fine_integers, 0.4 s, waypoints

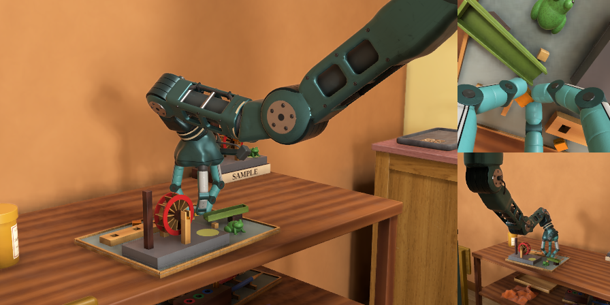R 563 184 39, 0 0 -100, -28 96 0, 11, tips 0 -17 152, 6 3 147, -15 9 152. Camera -563 690 412, 87 -44 -21, -45 -89 0
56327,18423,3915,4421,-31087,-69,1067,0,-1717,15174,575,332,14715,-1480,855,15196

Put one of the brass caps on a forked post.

55653,18319,12164,5044,-31086,-291,0,0,-856,14793,555,298,14695,-465,254,14662
